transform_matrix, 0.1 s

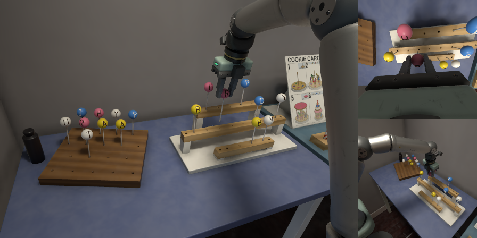R 620 -147 227, 13 1 -99, -2 -100 -2, 33. Base. Camera 45 266 543, 78 -35 -52, -37 -93 6
matrix: 0.992 -0.015 0.128 0.620 -0.017 -1.000 0.014 -0.147 0.128 -0.016 -0.992 0.227; gripper: 0.033
base: 0.000 0.000 0.000

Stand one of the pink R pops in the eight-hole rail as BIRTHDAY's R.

matrix: 0.991 -0.015 0.131 0.622 -0.016 -1.000 0.011 -0.150 0.131 -0.013 -0.991 0.210; gripper: 0.031
